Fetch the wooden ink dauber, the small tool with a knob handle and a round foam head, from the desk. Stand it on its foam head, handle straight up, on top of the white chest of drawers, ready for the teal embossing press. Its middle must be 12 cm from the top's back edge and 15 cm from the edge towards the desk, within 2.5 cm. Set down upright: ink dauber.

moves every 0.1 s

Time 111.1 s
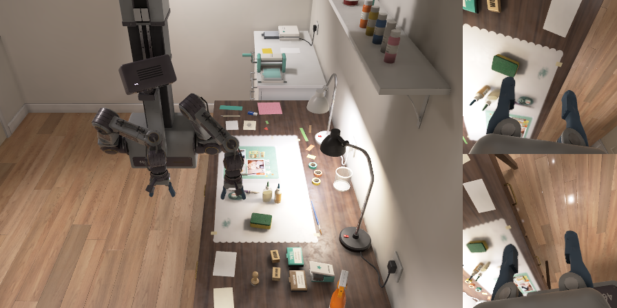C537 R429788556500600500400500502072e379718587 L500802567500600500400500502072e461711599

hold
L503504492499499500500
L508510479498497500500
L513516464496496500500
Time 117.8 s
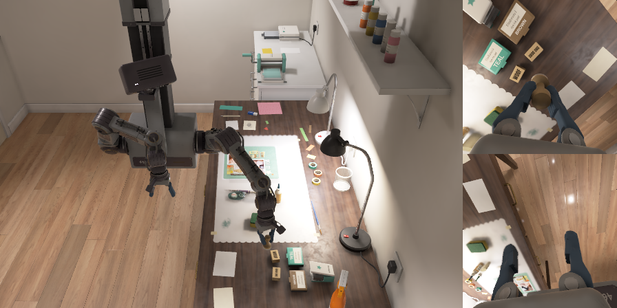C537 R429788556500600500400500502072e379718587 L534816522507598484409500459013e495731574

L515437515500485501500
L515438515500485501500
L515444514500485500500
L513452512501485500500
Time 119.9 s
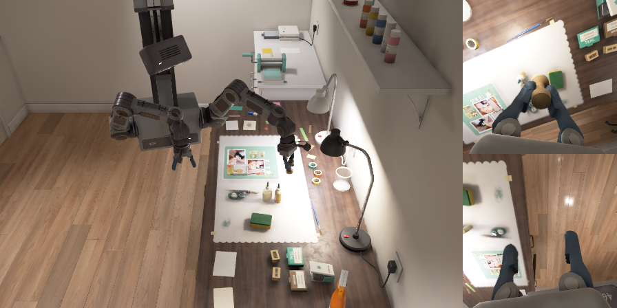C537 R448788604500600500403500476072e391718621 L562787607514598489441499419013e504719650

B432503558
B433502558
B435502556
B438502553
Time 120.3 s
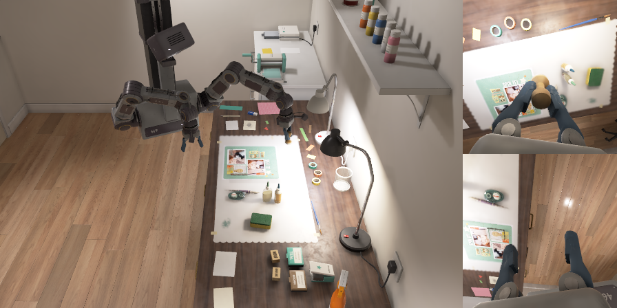C537 R453788639500600500409500459072e395718645 L565788661515598492456499410013e500719694

B444503548
B450503543
B457502536
B466502529
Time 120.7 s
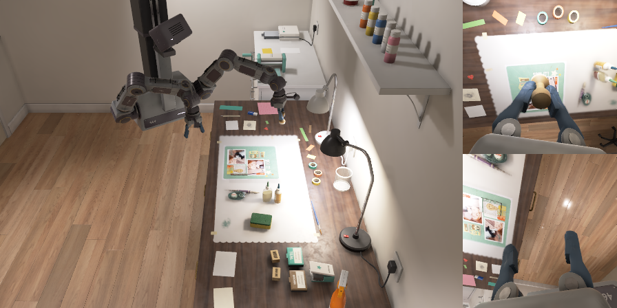C537 R453788666500600500415500448072e394718664 L561788703516598494469500405013e493719726

B475501522
B485501514
B494501506
B499505503
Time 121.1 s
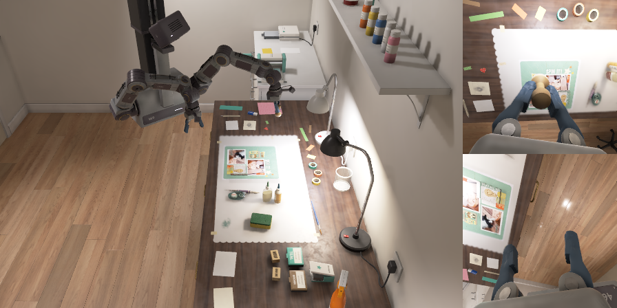C537 R452788675500600500417500444072e393718670 L558788717517598495473500404013e489719737

B501511506
B500520513
B499528519
B499536524
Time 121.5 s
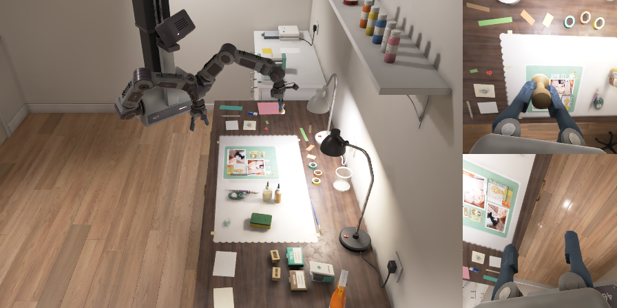C537 R460788680500600500419500441072e402718674 L565788726517598496476500403013e495719744

B499543529
B499550533
B499555536
B499560540
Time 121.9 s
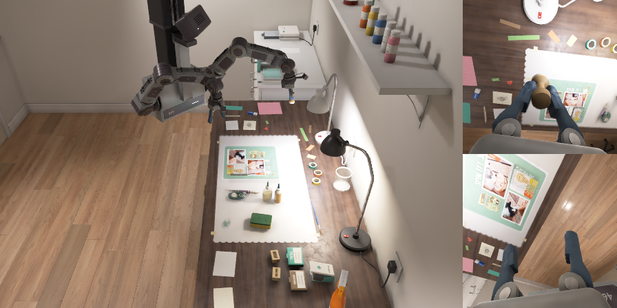C537 R482788699500600500425500433072e425718687 L582788754517598497486500401013e511719765

B498564543
B498567545
B498569546
B498570547
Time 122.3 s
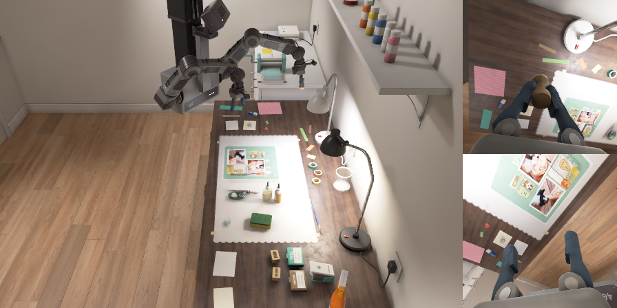C537 R509788727500600500435500424072e454718708 L601788796517598499499499400013e528719797

B497570547
B497570547
B498569546
B499566544
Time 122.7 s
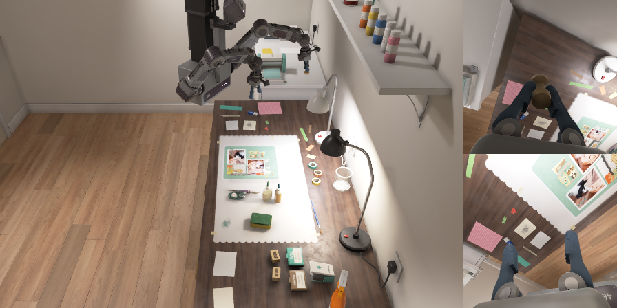C537 R533788762500600500446500416072e481718734 L614788842517598502514500401013e542719833

B499562541
B498557538
B498552535
B499546531
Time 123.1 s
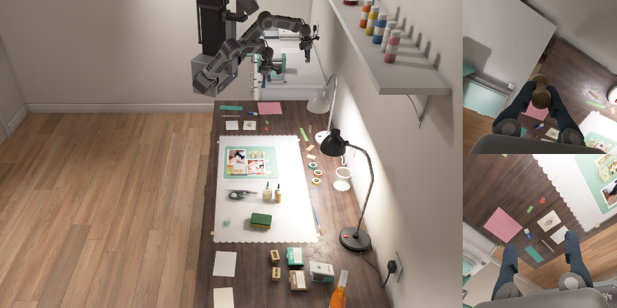C537 R549788793500600500457500410072e500718759 L620787882517598504525500403013e549719865

B500540527
B500532522
B500524516
B500516511
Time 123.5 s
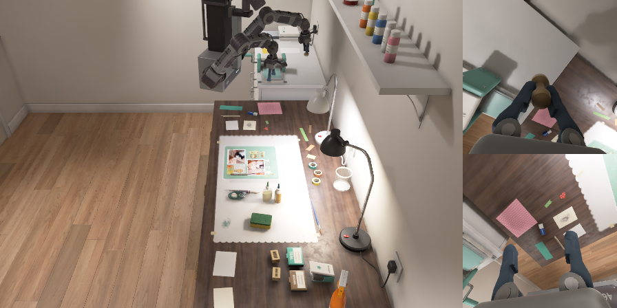C537 R557788811500600500463500407072e510718774 L621787905517598505532500405013e552719883

B500508506
hold
hold
hold
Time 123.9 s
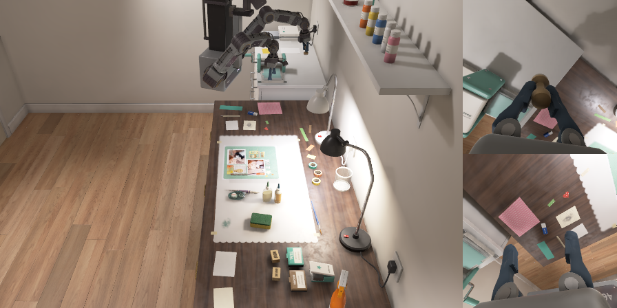C537 R557788813500600500464500407072e512718776 L621788908516598505533500405013e552719885

hold
L501502501
L506512507
L511526513
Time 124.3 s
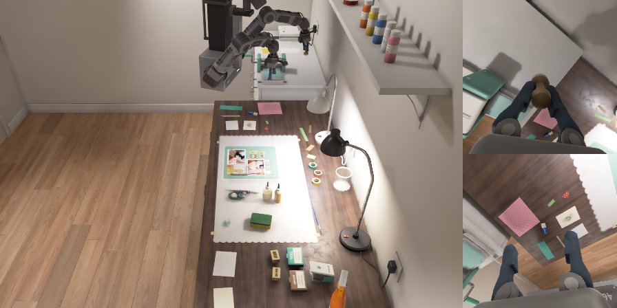C537 R557788813500600500464500407072e511718776 L622788909516599505533500405013e553720886

L515542517
L515554518
L513563515
L509567512
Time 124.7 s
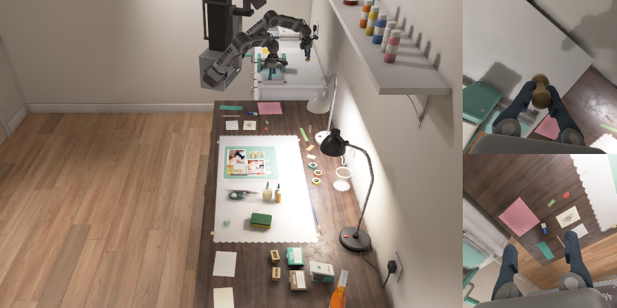C537 R558788813500600500464500407072e512718776 L626804914516599505533500405013e561729890

L506563508
L503557505
L502545503
L501534502
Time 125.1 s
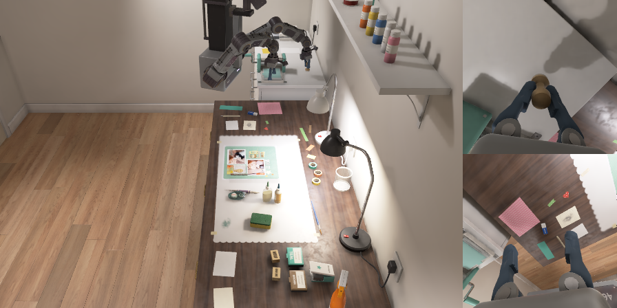C537 R557788813500600500464500407072e512718776 L628823916516599505533500406013e568739892

L501521501
hold
hold
hold
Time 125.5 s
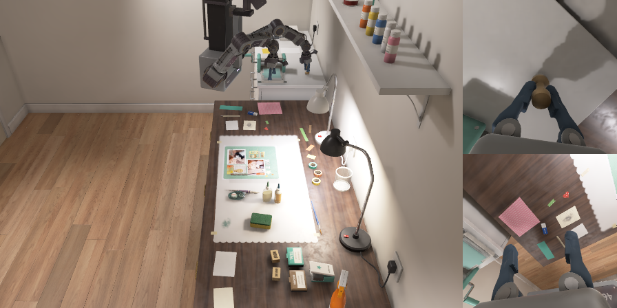C537 R557788813500600500464500407072e512718776 L628829916517598505533500406013e569742893

hold
L499503500
L498505500501500500500
L498506500
L499506500501500500533
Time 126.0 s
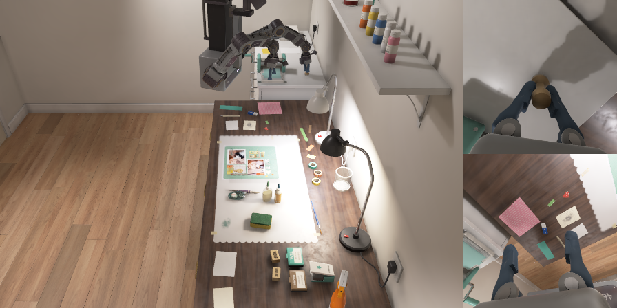C537 R557788813500600500464500407072e512718776 L628830916516598506533500405013e570743892

hold
hold
hold
hold
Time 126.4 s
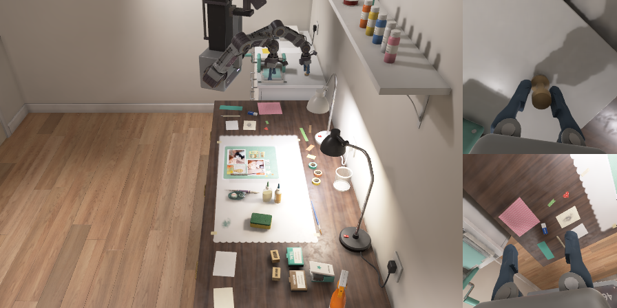C537 R557788813500600500464500407072e512718776 L628831917516598506533501406031e570743892

hold
hold
hold
L500498500
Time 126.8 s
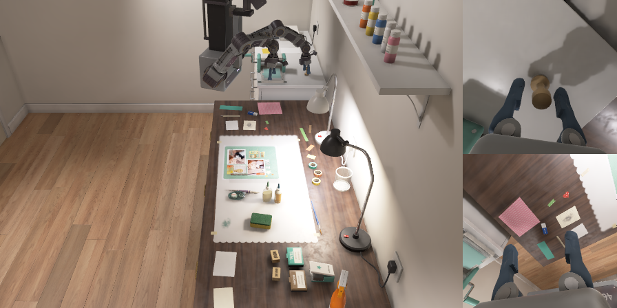C537 R557788813500600500464500407072e512718776 L628831917516598506533501406046e570743892

L500489500
L500478500
L500465500
L500455500
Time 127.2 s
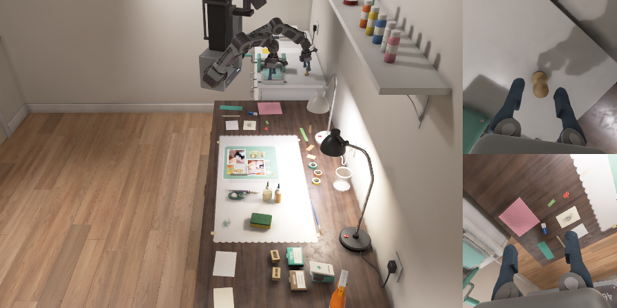C537 R558788813500600500464500407072e512718776 L628823917517598506533500406046e568740892

L500449499
L500448500
L500453500
L500461500
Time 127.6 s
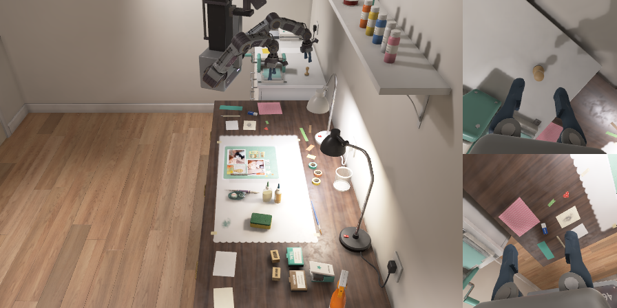C537 R558788813500600500464500407072e512718776 L628807916517598506533501406046e563732891

L500475500
L500487500
hold
hold
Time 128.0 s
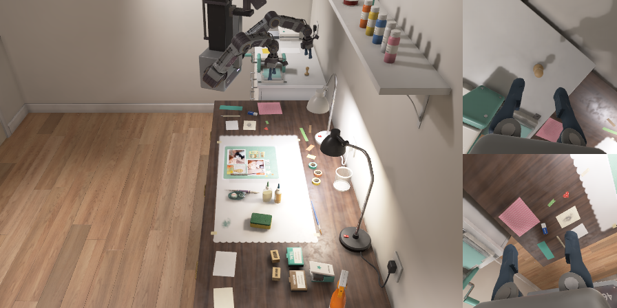C537 R557788813500600500464500407072e512718776 L628802916516598506533501406046e561729891

hold
hold
hold
hold
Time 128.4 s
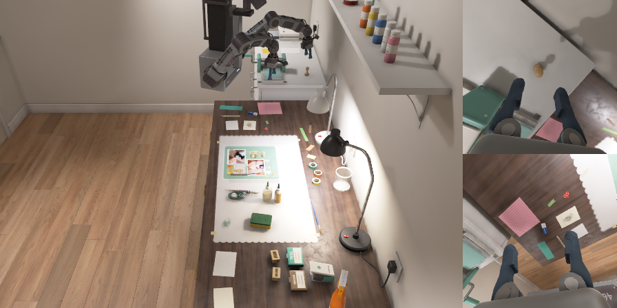C537 R557788813500600500464500407072e512718776 L628802916516598506533501406046e561729891

hold
hold
hold
hold
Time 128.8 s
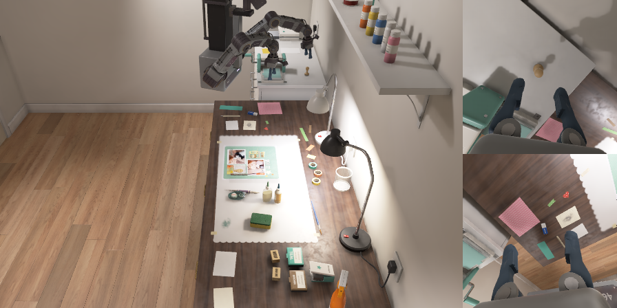C537 R557788813500600500464500407072e512718776 L628802916516598506533501406046e561729891

done
